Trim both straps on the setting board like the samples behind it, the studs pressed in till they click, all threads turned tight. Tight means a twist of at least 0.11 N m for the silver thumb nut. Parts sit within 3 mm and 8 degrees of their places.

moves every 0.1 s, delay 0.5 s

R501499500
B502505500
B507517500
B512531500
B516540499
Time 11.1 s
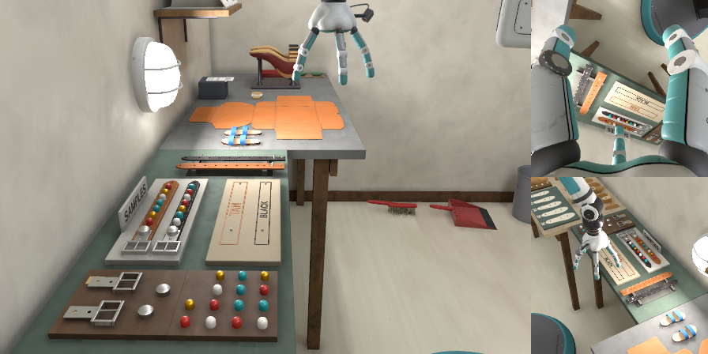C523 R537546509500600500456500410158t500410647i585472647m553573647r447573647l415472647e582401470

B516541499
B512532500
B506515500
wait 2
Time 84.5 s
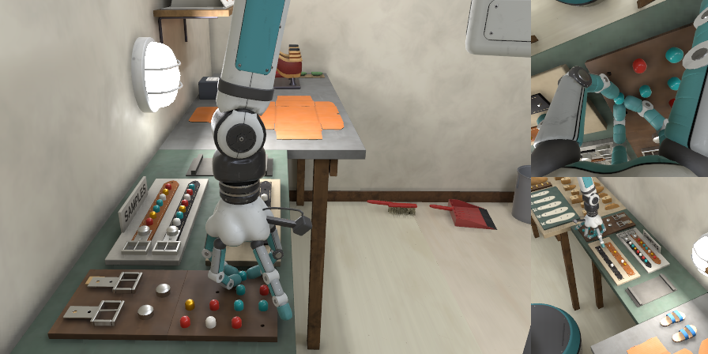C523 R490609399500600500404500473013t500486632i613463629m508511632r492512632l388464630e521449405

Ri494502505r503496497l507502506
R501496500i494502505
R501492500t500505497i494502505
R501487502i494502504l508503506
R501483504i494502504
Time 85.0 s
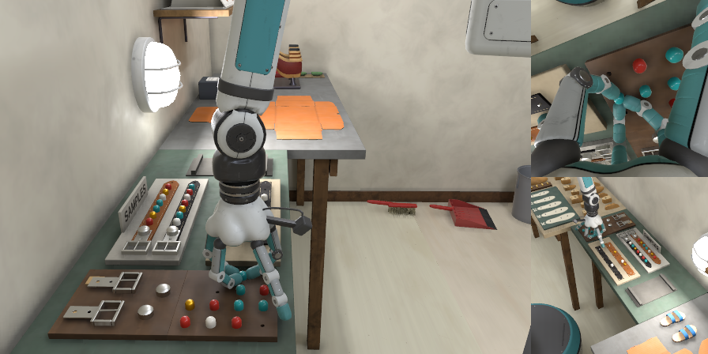C523 R490609399500600500404500473010t500487632i610464632m507510632r492511632l389464631e521449405

R500482509500501500500i494502504
R500483515500502500500i493502504l505501503
R499487522500503500500i493502504l505502503
R499492529500505500500
R497497538500506500500i496502502l504501502
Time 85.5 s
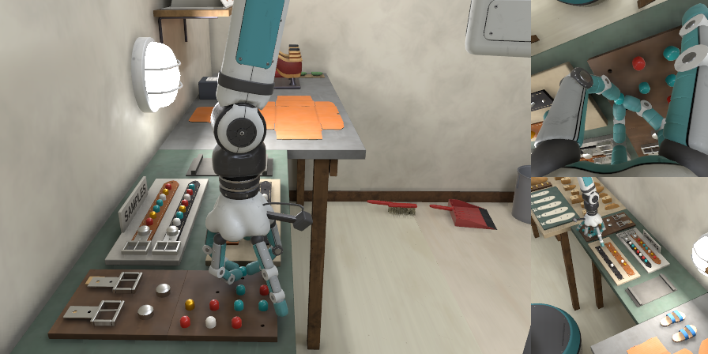C523 R490605400500600500404500473009t500487632i600467639m507510632r492510632l397467638e522445406

R497499546500507500500l504501502
R497499551500507500500
R497499553500508500500i498500501l504501502
R497499553501508499500
R496499553501508499500
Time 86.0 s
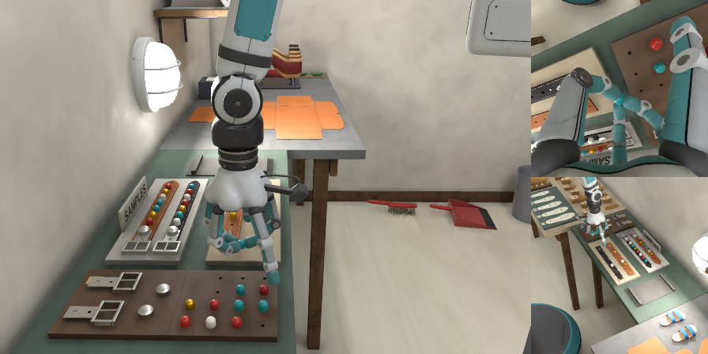C523 R489599409500600500402500478009t500487632i592470644m507510632r492510632l404469642e523440413

R496499551501508499500m497496497l502501501
R497500548500507498500
R498503539500505498500
R498507530500503498500
R499510518501502498500
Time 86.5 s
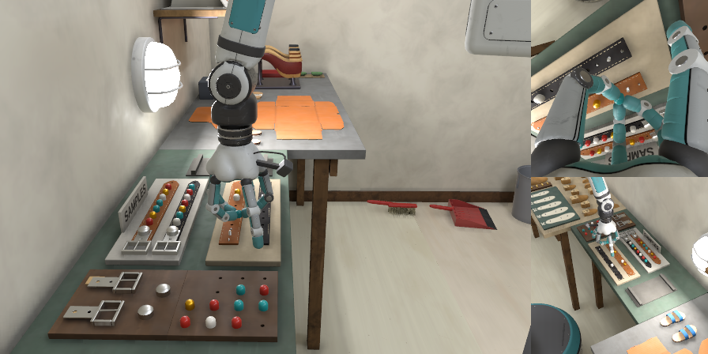C523 R486599436501600500400501492009t500487632i589471645m507510632r492510632l408470644e523441431

R500512508501501498500
R501508502
hold
hold
hold
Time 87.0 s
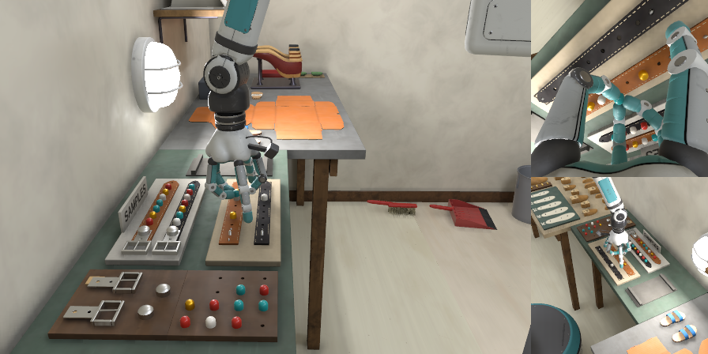C523 R484600459504600499400504502009t500487632i589471646m507510632r492510632l410471645e524446446

R501500500t500504497m497497498l501500500
R500501500t500503498m498498499r503497498
R500502500i501500499r502498498
R501502500t500502499i503500498m499498499l498499499
R501502500i505499497r502498498l495498498
R501501500i506498497l493498497
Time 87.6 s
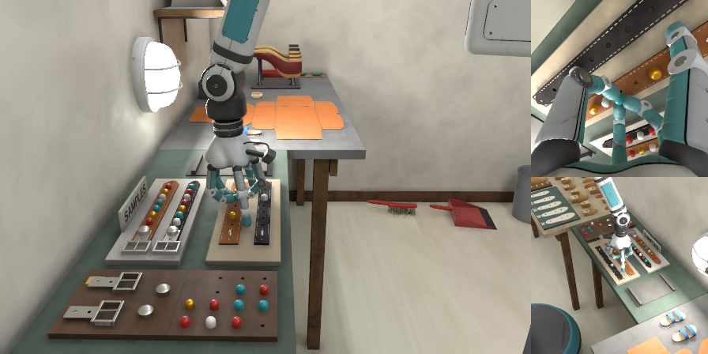C523 R484604461506600500400506503009t500487632i589471646m507510632r492510632l410471645e523450447

R501501501t500502499i507498497m499499499r501498499l493498496
R501502501i506498497l494498496
R501502500t500501499i505498497l495498497
R501501500i504499497l496499497
Rr501499499l497499498
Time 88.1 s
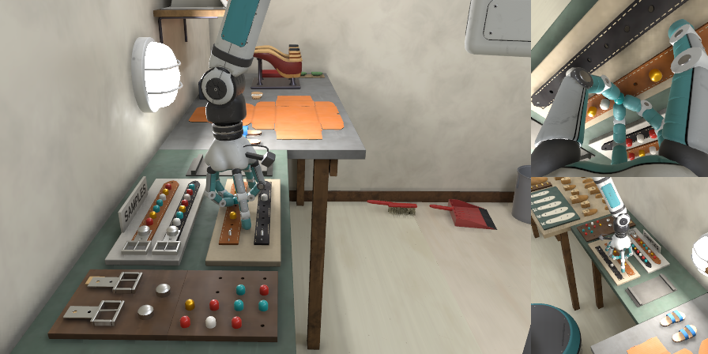C523 R484606461506600500400506503010t500487632i593470643m508510633r492511632l407470643e523452447

R502500500i503499498l497499498
hold
Ri502499499
Rm499499499
Rt500501500i499500500m499500500
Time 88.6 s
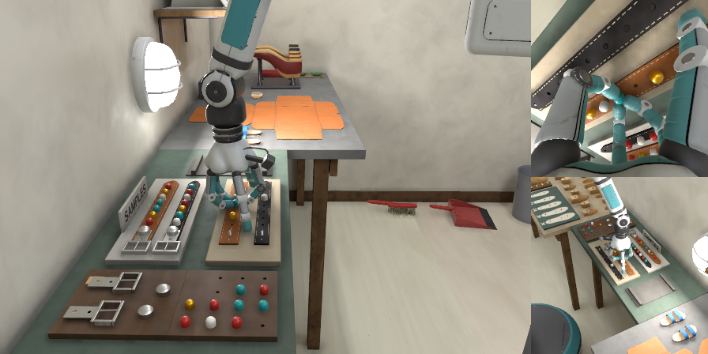C523 R483607461506600500400506503011t500486633i600468639m508511633r492511633l400468639e523452447

Rt500499500m500501500r500501500l501500501
Rm501501500
Rt500499500r499501500
Rt500498500m501501500r499501500
Rt500497500m502503500r498503500
R501499501t500496500m502503500r497503500
